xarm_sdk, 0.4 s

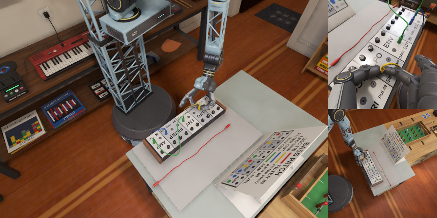R 613 -52 871, 23 -64 -73, -94 -35 1, 5, tips 0 -16 157, 30 95 176, 0 12 159, -30 94 177. Base. Camera 941 -616 1787, -42 39 -82, 74 67 -6
arm.set_servo_cartesian([613.2, -51.6, 870.9, 179.1, -42.9, -68.8])
arm.set_gripper_position(27)
arm.move_thumb(0.0, -15.9, 157.2)
arm.move_index(30.3, 94.7, 176.0)
arm.move_middle(0.0, 12.3, 159.3)
arm.move_ring(-30.3, 94.5, 176.6)
base.move(0.0, 0.0, 0.0)

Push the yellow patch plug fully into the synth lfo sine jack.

arm.set_servo_cartesian([613.3, -51.5, 868.7, 179.1, -42.7, -68.8])
arm.set_gripper_position(0)
arm.move_thumb(0.0, 1.0, 146.4)
arm.move_index(30.3, 94.9, 176.0)
arm.move_middle(0.0, -14.7, 141.1)
arm.move_ring(-30.3, 94.4, 176.7)
